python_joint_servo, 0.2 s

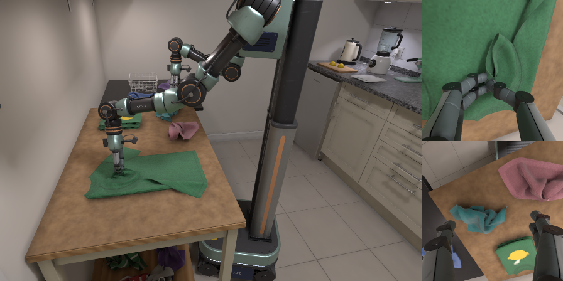R joints 5 6 110 6 -115 -88, 429 -261 180, 0 0 -100, 0 100 0, 126, tips 0 -75 146, 12 74 147, -12 74 147. L joints 30 1 47 -16 -83 -67, 532 316 32, -11 29 -95, -34 89 31, 0, tips 0 -3 141, 12 -13 146, -12 -13 145. Torso joints 852. Base. Camera 135 1052 632, 5 -86 -50, -99 -9 5
right.servo_j([0.089, 0.098, 1.928, 0.109, -2.011, -1.532])
right.gripper.move(0.126)
right.move_thumb(0.000, -0.075, 0.146)
right.move_index(0.012, 0.074, 0.147)
right.move_middle(-0.012, 0.074, 0.147)
left.servo_j([0.519, 0.022, 0.819, -0.274, -1.451, -1.168])
left.gripper.move(0.000)
left.move_thumb(0.000, -0.003, 0.141)
left.move_index(0.012, -0.013, 0.146)
left.move_middle(-0.012, -0.013, 0.145)
torso.move(0.852)
base.move(0.000, 0.000, 0.000)

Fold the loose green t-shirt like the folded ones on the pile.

left.servo_j([0.511, 0.025, 0.836, -0.249, -1.449, -1.184])
left.move_thumb(0.000, 0.011, 0.143)
left.move_index(0.012, -0.016, 0.145)
left.move_middle(-0.012, -0.016, 0.144)
